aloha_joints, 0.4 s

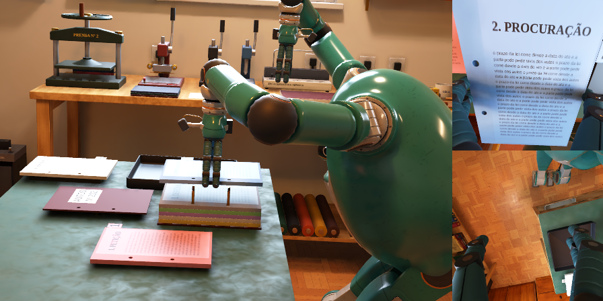R joints 137 89 -54 125 136 -112 -10, 308 -226 281, 0 0 -100, 0 100 0, 126, tips 0 -75 146, 12 74 147, -12 74 147. L joints 94 92 -47 128 105 -96 164, 402 276 101, 1 0 -100, 21 -98 0, 126, tips 0 90 136, 12 -89 136, -12 -89 136. Torso joints 366. Base. Camera 69 1699 538, 20 -95 -25, -97 -22 5
[1.639, 1.614, -0.826, 2.229, 1.837, -1.676, 2.857, 1.00, 0.000, 0.090, 0.136, 0.012, -0.089, 0.136, -0.012, -0.089, 0.136, 2.383, 1.550, -0.949, 2.181, 2.382, -1.951, -0.174, 1.00, 0.000, -0.075, 0.146, 0.012, 0.074, 0.147, -0.012, 0.074, 0.147, 0.366, 0.000, 0.000, 0.000]

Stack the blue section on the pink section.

[1.617, 1.746, -0.785, 2.112, 1.896, -1.706, 2.641, 1.00, 0.000, 0.060, 0.147, 0.012, -0.065, 0.146, -0.012, -0.065, 0.146, 2.383, 1.550, -0.949, 2.181, 2.382, -1.951, -0.173, 1.00, 0.000, -0.075, 0.146, 0.012, 0.074, 0.147, -0.012, 0.074, 0.147, 0.366, 0.000, 0.000, 0.000]
